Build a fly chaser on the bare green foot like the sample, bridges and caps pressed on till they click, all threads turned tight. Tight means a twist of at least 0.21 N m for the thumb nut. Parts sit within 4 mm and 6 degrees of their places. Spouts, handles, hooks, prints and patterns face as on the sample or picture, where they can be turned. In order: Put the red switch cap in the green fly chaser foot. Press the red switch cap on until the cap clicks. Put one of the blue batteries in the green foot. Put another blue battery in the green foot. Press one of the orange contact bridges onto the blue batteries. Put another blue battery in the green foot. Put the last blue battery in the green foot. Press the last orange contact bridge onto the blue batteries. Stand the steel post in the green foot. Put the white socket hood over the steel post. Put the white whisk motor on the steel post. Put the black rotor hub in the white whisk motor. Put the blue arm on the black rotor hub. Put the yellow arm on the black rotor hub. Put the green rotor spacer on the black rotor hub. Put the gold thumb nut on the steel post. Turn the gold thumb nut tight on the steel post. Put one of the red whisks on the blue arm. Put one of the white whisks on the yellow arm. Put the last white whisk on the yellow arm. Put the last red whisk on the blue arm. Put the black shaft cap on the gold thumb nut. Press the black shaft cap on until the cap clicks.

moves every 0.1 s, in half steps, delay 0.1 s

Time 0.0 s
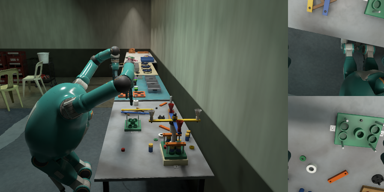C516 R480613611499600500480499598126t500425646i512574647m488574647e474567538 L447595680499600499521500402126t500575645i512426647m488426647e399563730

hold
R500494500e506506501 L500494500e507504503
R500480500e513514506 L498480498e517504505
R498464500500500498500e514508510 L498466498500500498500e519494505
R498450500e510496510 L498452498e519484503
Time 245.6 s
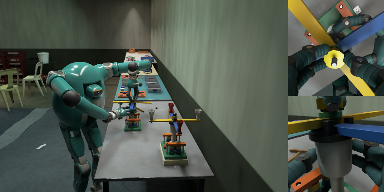C516 R482637631568500574574500432042t500467645i512527646m488527646e402590546 L483617634499600498437498422018t500518644i512484646m488481646e509567705

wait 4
L500502500
hold
hold
L500502502500530500500
L498502502500558498500
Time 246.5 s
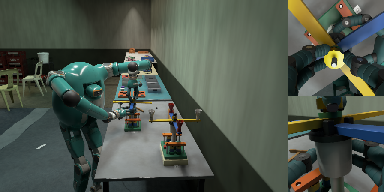C516 R482637631568500573573500432042t500467646i512527646m488527646e402590545 L483617634498600498435498424018t500518644i512484646m488481646e509567705

L498502500498568498500e500500502
L500502500498566498500
L500502502500542498500t500468482i500524489m500529486
Lt500469482i500516493m500531485
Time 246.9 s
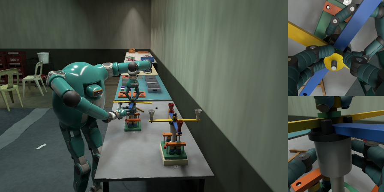C516 R482637632568500574574500432042t500467646i512527646m488526646e402591545 L483617634498600498408498460015t500517644i512490644m488480646e509567705

hold
L500500500500504500500
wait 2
L500500500500502500500t500476488i500512495m500525490
L500500500500500500500t500491497i500504499m500509498
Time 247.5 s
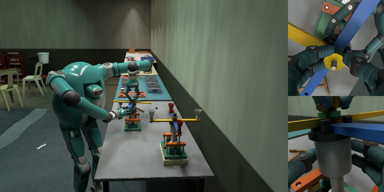C516 R482637632568500573573500432042t500467646i512526646m488526646e402591545 L483617634499600498407498462015t500517644i512490644m488480646e509568705

Lt500501500i500499500m500499500
Lt500502500i500498500m500498500
Lt500503500i500497500m500497500
Lt500503500i500496500m500497500
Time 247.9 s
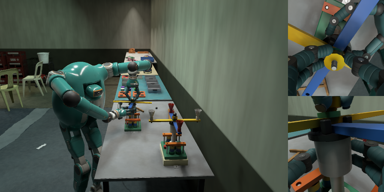C516 R482637632568500574574500432042t500467646i512526646m488527646e402591545 L483617634499600498408498462020t500519644i512487644m488477647e509568705

L498502502500502500500t500506500i500489501m500496499
L500502502500494500500t500507501i500486502
L502500500500456502500t500505501i500486502m500499500
L502500498500414502500t500502501i500493501
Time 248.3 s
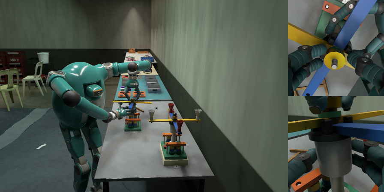C516 R482637631568500574574500432042t500468646i512527646m488527646e402590545 L483618634498600498410498457034t500526645i512477646m488474646e509568705

L500500498502394502500i500499500
L500500500503390504500i500502500m500501500
L502498500501390504500e496484503
L502498500500390502500
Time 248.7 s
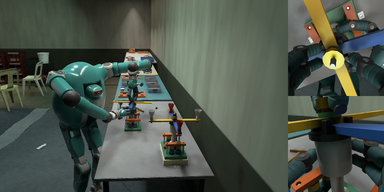C516 R482637631567500574574500433042t500468645i512527646m488527646e402590545 L483618634498600499467498406036t500527645i512473646m488474647e509567705

L502500500502390502500
L500502500503398504500
L500500500500434502500
L500500500500476500500
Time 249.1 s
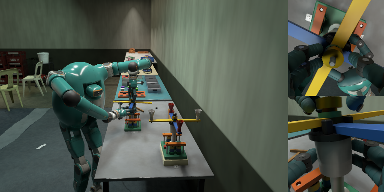C516 R482637631567500574574500433042t500468645i512527646m488527646e402590546 L483617634498600498542499409036t500527645i512474646m488474647e508564706

L500500500
hold
Lt500496500i500504500m500504500
L500498502t500495500m500505500
L501498506500502498500i500504500m500505500
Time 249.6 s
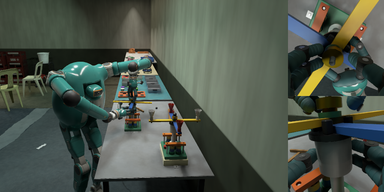C516 R482637631567500574574500433042t500468645i512527646m488527646e402590546 L483617634498600498546499411032t500525645i512475646m488476647e508564706

Lt500495500i500504500m500505500
Lt500495500i500504500m500505500
L500500500t500500501i500504500m500505500
L500500500500504500500t500501500i500504500m500500499
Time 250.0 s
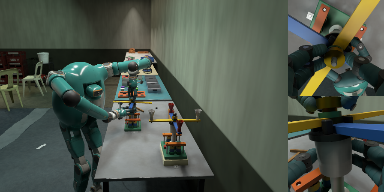C516 R482637631567500574574500433042t500468645i512527646m488527646e402590546 L483617635499600498545499411024t500521646i512480646m488480647e508563706

L500500500498532500500t500493497i500504499m500506498
L500500500498564498500t500477490i500514495m500516494e498498502
L500500500499578496500t500466482i500523490m500525490
L500498500499576496500t500465479i500526487m500528487
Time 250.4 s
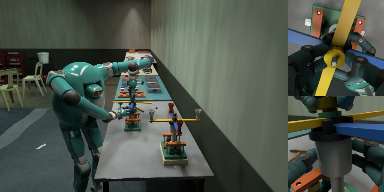C516 R482637632567500574574500433042t500468645i512527646m488527646e402590546 L483617635499600497515498401019t500518645i512482646m488482646e508564707

L500500500500548498500t500467480i500527487
Rt500515496i500490498 L500500500500518500500
hold
Lt500468481
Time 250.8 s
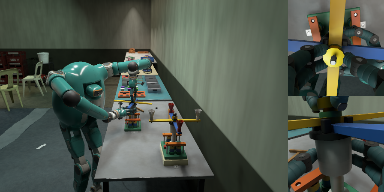C516 R482637631568500573573500432042t500467646i512527646m488527646e402590546 L483617635499600498487498401018t500517644i512482646m488483646e508564707

Lt500475487i500521491m500521491
Lt500491497i500508498m500507498
Lt500501500i500499500m500499500
Lt500502500i500498500m500498500
L500498500t500503500i500497500m500497500
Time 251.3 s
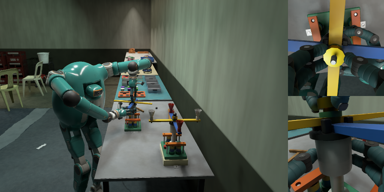C516 R482637631568500573573501432042t500467646i512527646m488527646e402590546 L483617635499600498487498401021t500519645i512480647m488482646e508564707

L502486500t500503500i500497500m500495500
L509472502500498500500t500513500i500488500m500486500
L539470511500492500500t500519500i500483500m500478499
L571478519502484500500t500516501i500486500m500484500
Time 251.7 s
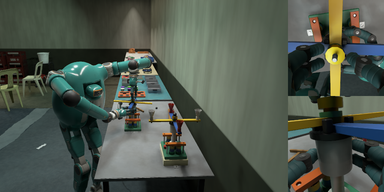C516 R482637631568500574574501432042t500468645i512528646m488527647e402590546 L485613635499600498488497401037t500527645i512473647m488473647e508563707

L587494518502474500500m500492500
L588506516500468500500
L588512512500466500500
L589514510502464500500
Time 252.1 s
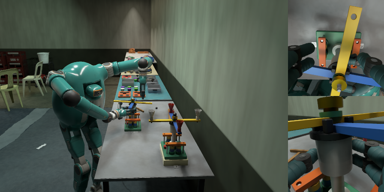C516 R482637631567500574574501433042t500468645i512528646m488527647e402590546 L503612639499600498508498400061t500539646i512462647m488461646e507563714

L589516510502464498500
L588520512502466498500
L586520513502466498500
L586518515500466500500
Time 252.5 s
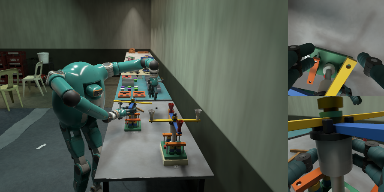C516 R482637631567500574574501433042t500468645i512528646m488527647e402590546 L523616641499600499534499406061t500540646i512462647m488461646e508565715

L587518518500466500500
L584520525502466498500
L581524530502466498500
L576526537502466500500
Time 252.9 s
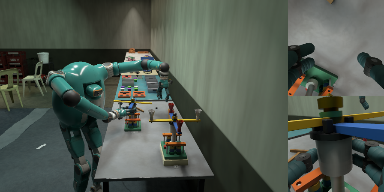C516 R482637631567500574574501433042t500468645i512528646m488527647e402590546 L541620646499600499557500418061t500540646i512462647m488461646e508568713

L569532544500464500500
L562540550500464498500
L551548556500466498500
L539556558502468500500
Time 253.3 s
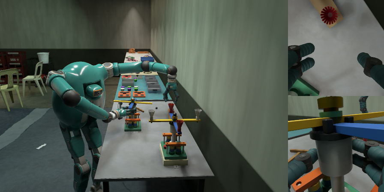C516 R482637631567500574574501433042t500468645i512528646m488527647e402590546 L556628655499600499577500436061t500540646i512462647m488461646e509572713

L526566554502470500500e498518523
L514570544500476500500
L505558529500486500500
L501538514
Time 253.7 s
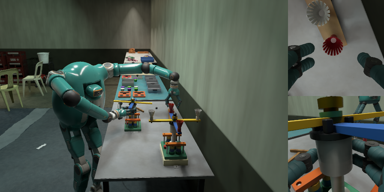C516 R482637631567500574574501433042t500468645i512528646m488527647e402590546 L561642666499600500588501453061t500540646i512462647m488461646e508576717

L501518504
L500506500500500500500
hold
hold
L495516495t500496500i500504500m500504500
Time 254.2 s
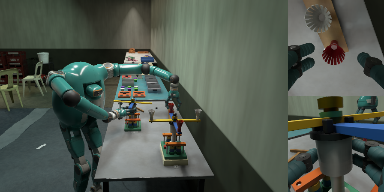C516 R482637631567500574574501433042t500468645i512528646m488527647e402590546 L561646667499600500589501454061t500540646i512462647m488461646e508578718

L492534489t500495500i500505500m500505500
L494554491t500495500i500505500m500505500
L497566496t500495500i500505500m500505500
L498556500t500495500i500505500m500505500
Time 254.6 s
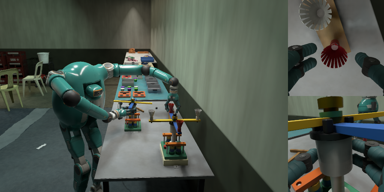C516 R482637631567500574574501433042t500468645i512528646m488527647e402590546 L560653666499600500589501454053t500536646i512466647m488465647e508582717

L500534500t500494500i500505500m500505500
L500514500t500494500i500505500m500505500
Lt500494500i500505500m500505500
Lt500494500i500505500m500505500
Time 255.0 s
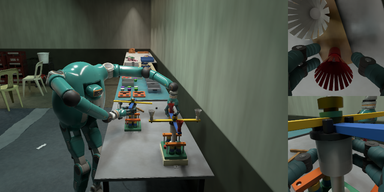C516 R482637631567500574574501433042t500468645i512528646m488527647e402590546 L560661666499600500589501454042t500529646i512471647m488470647e508586716

L500500500t500494500i500505500m500505500
Lt500494500i500505500m500505500
Lt500494500i500505500m500505500
Lt500494500i500505500m500505500
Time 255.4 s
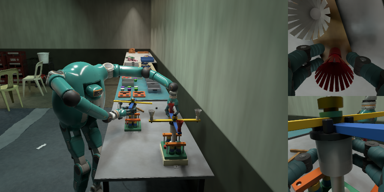C516 R482637631567500574574501433042t500468645i512528646m488527647e402590546 L560661666499600500589501454029t500522646i512477647m488476647e508586716

Lt500494500i500505500m500505500
Lt500494500i500505500m500505500
Lt500494500i500505500m500505500
Lt500494500i500505500m500505500
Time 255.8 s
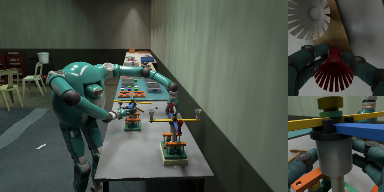C516 R482637631567500574574501433042t500468645i512528646m488527647e402590546 L560661666499600500589501454016t500515646i512482647m488481647e508586716

Lt500496500i500506500m500505500
Lt500500499i500501499m500505500
Lt500497499i500503499m500501500
Lt500491496i500505497m500503498
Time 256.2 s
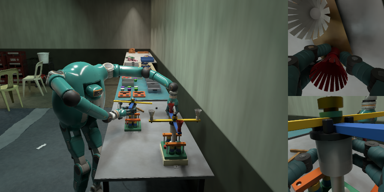C516 R482637631567500574574501433042t500468645i512528646m488527647e402590546 L560661666499600500589501454010t500513647i512485648m488486647e508586716

Lt500486494i500509497m500506497
R500500500500498500500 L500498500t500488495i500508497
R502502498506490497500 L500484500t500490496
R503504495511482494500 L502464500i500509497
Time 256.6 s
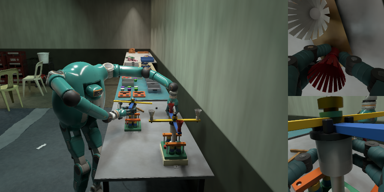C516 R482637631567500574574501433042t500468645i512528646m488527647e402590546 L560661666499600500589501454008t500511645i512485647m488486646e508586716

R503506495511480494500 L504436499
R504506497511480496500 L503412495
R502504498508486499500 L503404481500506500500
L499406464500514500500
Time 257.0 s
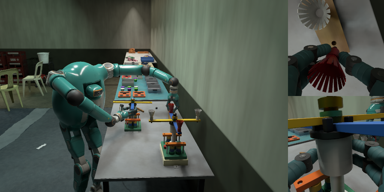C516 R482637631556490582583502444042t500468645i512528646m488527647e407590550 L561648665499600500589501454008t500511646i512485647m488486646e508580717

R500500500496500501500 L492416445500522502500
R500498500492502503500 L481426430500528502500
L467440423500530502500
L453452421500530502500
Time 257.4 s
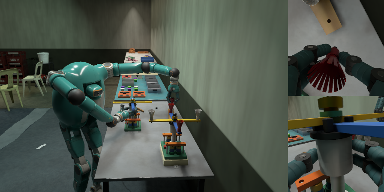C516 R482637631554492583584502446042t500468645i512528647m488527647e408589550 L558630654498600500581501441008t500511646i512485647m488486646e509573709

L439464424500530502500
L432470427500530502500
L424476433501530504500
L417480438501530504500
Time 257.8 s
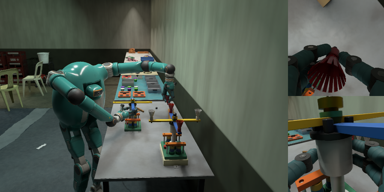C516 R482637631555493583584502445042t500468645i512528647m488527647e408589550 L546621638497600501565502424008t500511646i512485647m488486646e509569701

L414480443500530502500
L411480447500530502500e496484476
L410480452500528502500
L408482452501528504500
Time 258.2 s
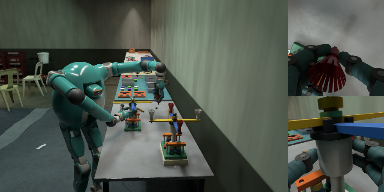C516 R482637631555493583584502445042t500468645i512528647m488527647e408589550 L527616625496600502546504411008t500511646i512485647m488486646e508567695

Rm500491498 L408480454501530504500
L408482454501530504500
L408482452500530502500
L407484450500530502500
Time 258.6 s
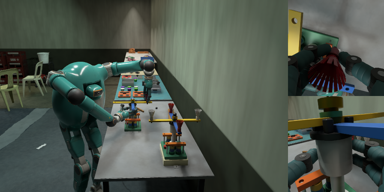C516 R482637631555493583584502445042t500468645i512528647m488527647e408589549 L507612615495600504525505403008t500511646i512485647m488486646e506565687

L411490449500524502500
L420496450500518502500
L442508462500510502500
L467516478500504500500
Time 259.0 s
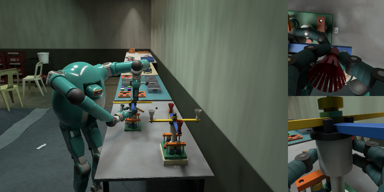C516 R482637631555493583584502445042t500468645i512528647m488527647e408589549 L487610605495600506506506400008t500511646i512485647m488486646e502563674

R500500500 L488514492
L498504498
hold
hold
L508504497504500501500
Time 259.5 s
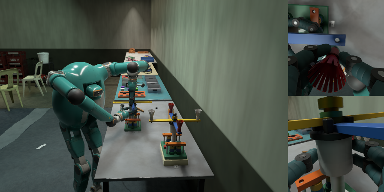C516 R482637631555493583584502445042t500468645i512528647m488527647e408589549 L483612602496600506504506400008t500511646i512485647m488486646e501564671

L513510495506500501500m500508497
L509512494506500499500
L506512497
L504512499
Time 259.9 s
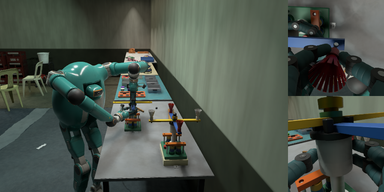C516 R482637631555493583584503445042t500468645i512528647m488527647e408589549 L485613601495599509504509401008t500511646i512485647m488486646e500565669

L502514500502500500500
L501522494510500500500
L500528490516500501500
L499520492513500502500
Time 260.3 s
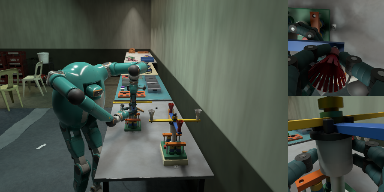C516 R482637631555493583584502445042t500468645i512528647m488527647e408589549 L485617600496599513504513401008t500511646i512485647m488486646e499567666

L500508498
Lt500489496i500510497m500509497
Lt500488495i500511496m500510496
L500504500t500487494
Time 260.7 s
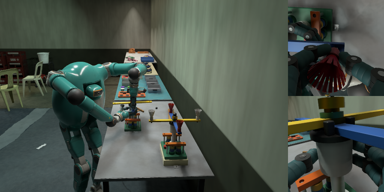C516 R482637631555492583584503445042t500469645i512528646m488527647e408589549 L485619599495598518504518402008t500511646i512485647m488486646e497568663

L500514500504500499500
L500524500506500499500
L500526500506500501500
L500522500
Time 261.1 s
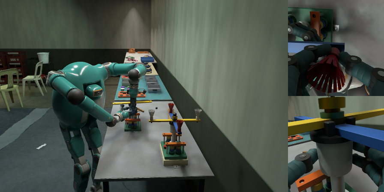C516 R482637631555492583584503445042t500469645i512528646m488527647e407589549 L485621599495598520504520402007t500511645i512486647m488487646e496569661

L500518502504500499500
L500510502502500500500
L499496506494500499500
L500484510488500500500
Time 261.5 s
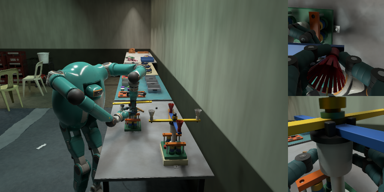C516 R482637631555492583584503445042t500469645i512528646m488527647e407589549 L485624599495597523504523403007t500510645i512486647m488487646e495570660

L502480510486500499500
L499482508486500499500t500489496i500510497m500508497
Lt500491497i500508498m500507498
L500496500496500501500i500508497
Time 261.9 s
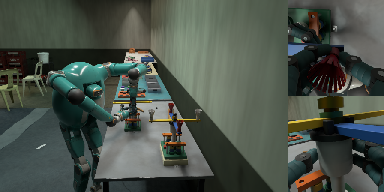C516 R482637631555493583584503445042t500469645i512528646m488528647e408589549 L485620601496599513504513401007t500511645i512486647m488487646e499568666

hold
Lm500507497
Lt500493497i500506498m500505498
Lt500498499i500502499m500502499
Lt500501500i500499500m500499500
Lt500502500i500498500m500498500
L500496500t500503500i500497500m500497500
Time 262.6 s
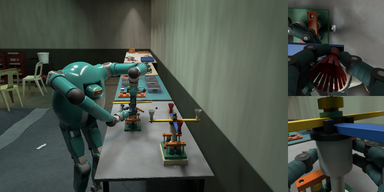C516 R482637631555493583584502445042t500469645i512528646m488527647e408589549 L485620600496599511504511401010t500512646i512485647m488486647e500568667

L500482500t500504500i500496500m500496500
L500462500t500513499i500488499m500488500
L502434502t500520499i500482499m500481500e492458499
L507416507t500522500i500480500m500479500e489434506
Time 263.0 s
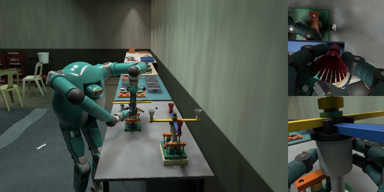C516 R482637631555493583584502445042t500469645i512528646m488527647e407589549 L485616600496599511504511401020t500517646i512480647m488481647e499566667

L531436533500494500500t500516500i500487500m500487500e504446534
R500500500500500500500 L558474560500486500500e524480565
L573504576498478500500m500498500e534502583
L574520580498474498500
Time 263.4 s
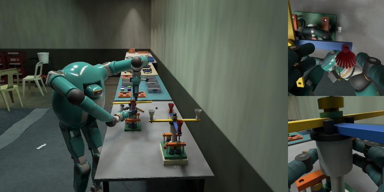C516 R482637631555493583584502445042t500469645i512528647m488528647e407589549 L492603607496599511509511401059t500539646i512462647m488463647e501556675

L571528578498470498500
L571530576498470498500
L571532576498470498500
L571534576498470498500
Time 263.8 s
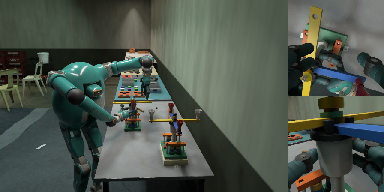C516 R482637631555493583584502445042t500469645i512528647m488528647e407589549 L508608624494600507530509405061t500540646i512461647m488462647e506559694

L571534576498470498500
L571534576500470498500
L571532576499470496500
L571532576499470496500
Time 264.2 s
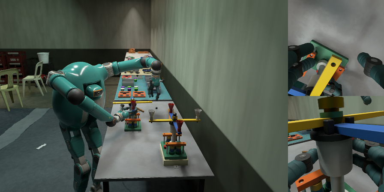C516 R482637631555493583584502445042t500469645i512528647m488528647e407589549 L523616641494600504552507415061t500540646i512461647m488462647e508563710

L571532576497470496500
L571534576499472496500
L571534574499472496500
L571538574499470496500
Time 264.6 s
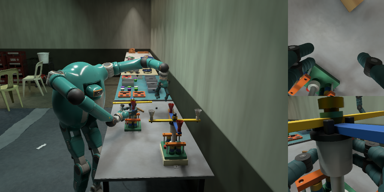C516 R482637631555493583584502445042t500469645i512528647m488528647e407589549 L539623658496600502570504428061t500540646i512461647m488462647e506565722

L568542573499470496500
Rt500513497m500490497 L564550570499472496500
L556562563499476496500
L546570552500480498500
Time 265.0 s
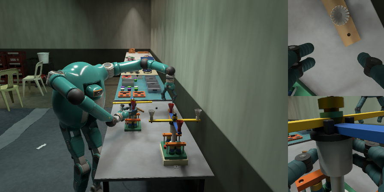C516 R482637631555493583584502445042t500469645i512528647m488527647e407589549 L554632673498600500584502446061t500540646i512461647m488462647e505569728

L528560531500488498500
L512544512
L505522503
hold
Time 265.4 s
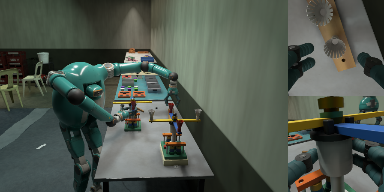C516 R482637631555493583584502445042t500469645i512528647m488527646e407589549 L561645681499600500589501454061t500540646i512461647m488462647e506575729

hold
L498500500
L498504500t500496500i500504500m500504500
L498516498t500495500i500505500m500505500
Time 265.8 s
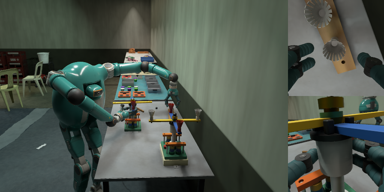C516 R482637631555493583584502445042t500469645i512528647m488527646e408589549 L562646681499600500589501454061t500540646i512461647m488462647e506575729

L498534498i500505500m500505500
L500554498500498500500t500495500i500505500m500505500
L500566500t500495500i500505500m500505500
L500556500t500494500i500505500m500505500
